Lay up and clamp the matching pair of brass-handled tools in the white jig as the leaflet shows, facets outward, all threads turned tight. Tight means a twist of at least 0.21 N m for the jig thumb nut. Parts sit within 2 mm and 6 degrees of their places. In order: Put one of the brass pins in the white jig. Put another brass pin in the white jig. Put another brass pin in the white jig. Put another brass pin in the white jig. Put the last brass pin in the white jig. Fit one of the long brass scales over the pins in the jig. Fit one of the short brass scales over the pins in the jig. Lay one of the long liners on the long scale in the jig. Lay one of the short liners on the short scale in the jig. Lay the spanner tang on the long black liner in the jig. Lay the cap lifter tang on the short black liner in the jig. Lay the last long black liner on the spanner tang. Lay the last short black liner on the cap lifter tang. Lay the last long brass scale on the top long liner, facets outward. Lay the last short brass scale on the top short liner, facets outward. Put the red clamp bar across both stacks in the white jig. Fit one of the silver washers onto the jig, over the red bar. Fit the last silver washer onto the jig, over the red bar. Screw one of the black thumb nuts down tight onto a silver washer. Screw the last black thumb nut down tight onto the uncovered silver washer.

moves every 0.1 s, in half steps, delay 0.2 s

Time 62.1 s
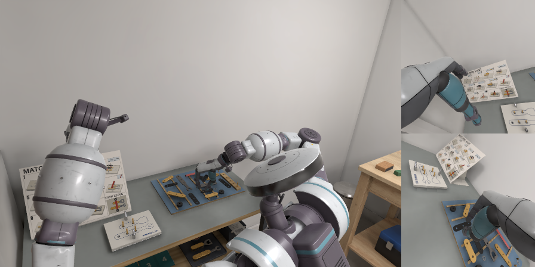C524 R511693530490599503404490527006t521539653i524576655m508554593e649649567 L405609448489597523571524433119t522514652i530370654m506370654e426646339

R590500566499478498500e612538449
R588500567501478497500e603538449
R587500565502476499500e590534447
R587504565499476498500
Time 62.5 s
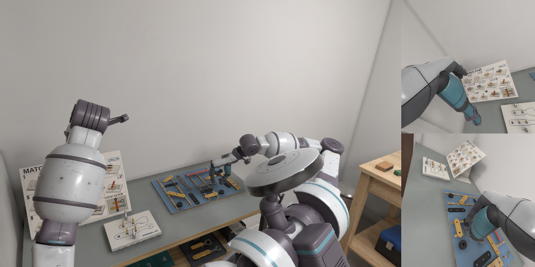C524 R530693544490599501401490511006t521539653i524576655m508554593e674658556 L405609448489597523571524433119t522514652i530370654m506370654e426646339

R587506565499478498500
R585514562499482498500
R568530551501490497500
R550544537501496497500
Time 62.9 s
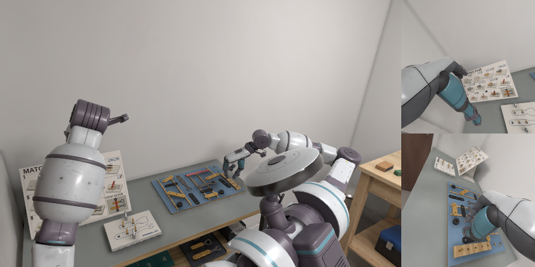C524 R548694557489599499401489495006t521539653i524576655m508554593e690664545 L405609448489597523571524433119t522514652i530370654m506370654e426646339

R525542520
R507530507
R499514498
R499504498
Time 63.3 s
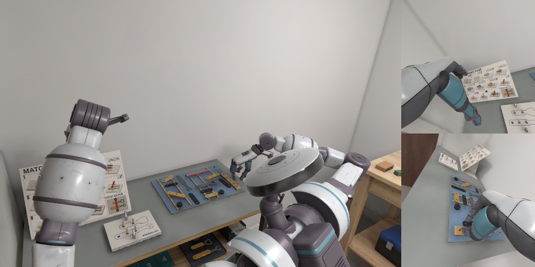C524 R555702562490599499401490493006t521539653i524576655m508554593e695667541 L405609448489597523571524433119t522514652i530370654m506370654e426646339

hold
hold
R500512500
R500524500
R500530500
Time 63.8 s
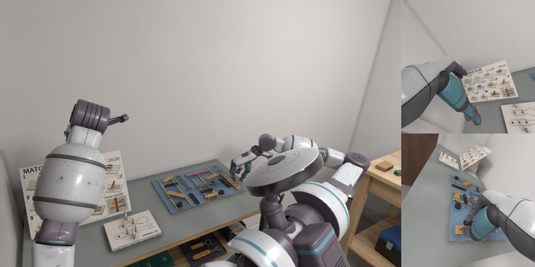C524 R555702562490600499401490493006t521539653i524576655m508554593e695667541 L405609448489597523571524433119t522514652i530370654m506370654e426646339

R500526500
hold
R500506500
hold
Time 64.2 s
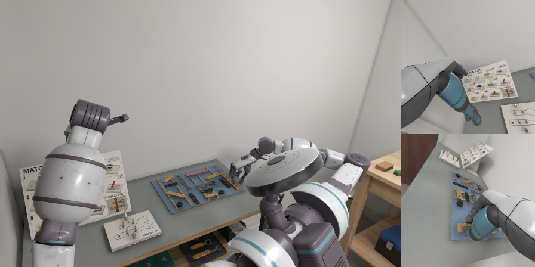C524 R555708562490600499401490493006t521539653i524576655m508554593e695667540 L405609448489597523571524433119t522514652i530370654m506370654e425646339

hold
Ri500498500
Rt500504500i500495500
hold
Ri501494500
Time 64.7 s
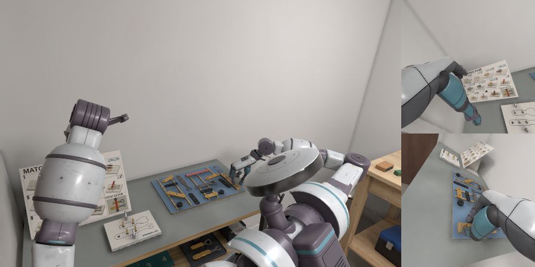C524 R555708562490600499401490493005t521539653i524575655m508554593e695667540 L405609448489597523571524433119t522514652i530370654m506370654e425646339

Rt500503500i501495500
Rt500503500i501494500
Rt500503501
Rt500501500i500497499
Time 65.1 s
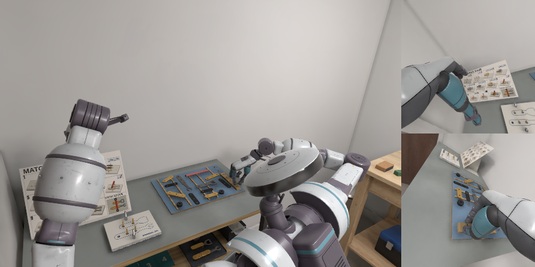C524 R555708562490600499401490493000t521544653i525569655m508554593e695667540 L405609448489597523571524433119t522514652i530370654m506370654e425646339

Rt501506498i501492497m500500498
Rt501512496i502488495m501499496
R500498500t501514495i502487495
R500484500t501514495i502486495m500500496
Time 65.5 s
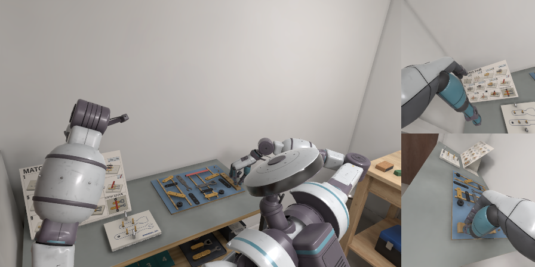C524 R555708562490600499401490493000t521545653i525566655m508554591e695667540 L405609448489597523571524433119t522514652i530370654m506370654e425646339

R500470500t502514496m500500496
R491452494t502513496m500500496
R479442485500502500500m500500496
R452446466500510500500
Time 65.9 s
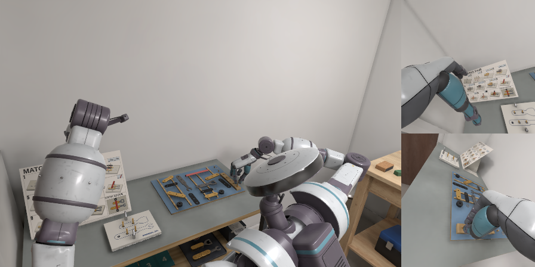C524 R555704562490600499401490493000t521546653i525566655m509553586e694666541 L405609448489597523571524433119t522514652i530370654m506370654e425646339

R427460449500520500500m500500496
R414478439500524500500e437472550 Le501500502
R410492437501524502500e426466552
R409496435501524502500t503513496m500502498
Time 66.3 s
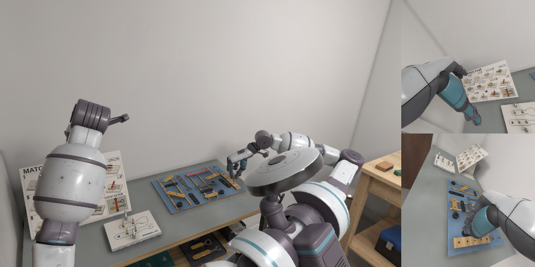C524 R544694554491600500400491503000t521546653i525566655m509553581e684662549 L405609448489597523571524433119t522514652i530370654m506370654e425646339

R410500434499524503500
R410500434499524503500
R410500434501524502500e379458551
R409500435501524502500e365452546
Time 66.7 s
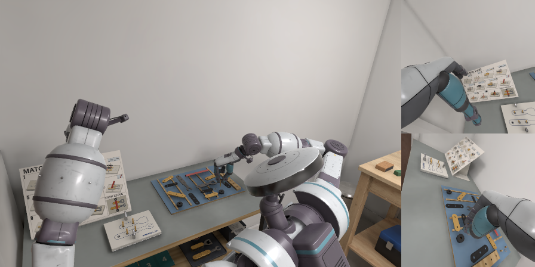C524 R525693541491600502403490520000t521545653i525566655m509555579e664655561 L405609448489597523571524433119t522514652i530370654m506370654e425646339

R409500435501524502500e358450538
R410500434500526500500
R410498434500526500500
R410500434499524503500e342462509
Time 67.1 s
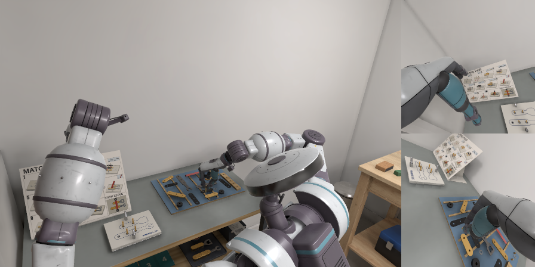C524 R506694527491600504408491537000t521545653i525566655m509555579e634645570 L405609448489597523571524433119t522514652i530370654m506370654e425646339

R411500436501524502500e340458495
R411500436500524500500e340460484
R410500434500524500500e341468474
R409500435501524502500e346470463
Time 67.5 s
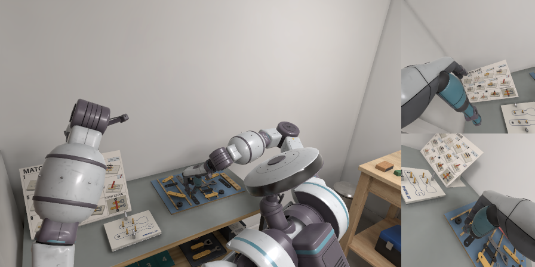C524 R487694513492600505416491554000t521545653i525566655m509555579e600637569 L405609448489597523571524433119t522514652i530370654m506370654e425646339

R411500436501524502500e350474451
R411500436500524500500e357480444
R411500436500524500500e365484437
R411498436501524502500e373486432
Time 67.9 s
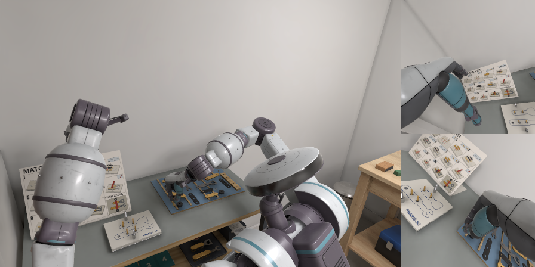C524 R468694500493600506427491568000t521545653i525566655m509555579e569632560 L405609448489597523571524433119t522514652i530370654m506370654e425646339

R411500436501524502500e377490422
R411500436501524502500e383496418
R411500436500524500500e393496414
R411500436500524500500e399498408
